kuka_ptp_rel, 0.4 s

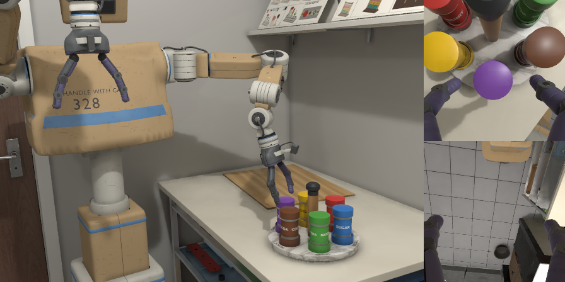R joints 142 -2 -120 70 -84 58 61, 394 -113 469, 0 0 -100, 0 100 0, 126, tips 0 -74 146, 0 74 147. L joints 89 64 -110 115 -68 -27 -101, 364 426 135, 26 15 -96, 51 -86 0, 87, tips 0 54 145, 0 -50 146. Torso joints 619. Base. Camera 1365 -340 568, -86 46 -21, 48 88 -4

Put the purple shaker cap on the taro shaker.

R: PTP_REL {A1 0.32, A2 -0.25, A3 -0.57, A4 -0.38, A5 0.03, A6 0.62, A7 -0.46}
L: PTP_REL {A1 12.35, A2 -13.38, A3 -8.89, A4 12.74, A5 -6.58, A6 3.20, A7 26.86}
L: GRIP(85.0)
L: SET_thumb({thumb_x 0.0, thumb_y -0.2, thumb_z 0.9})
SET_torso({t1 -1.9})
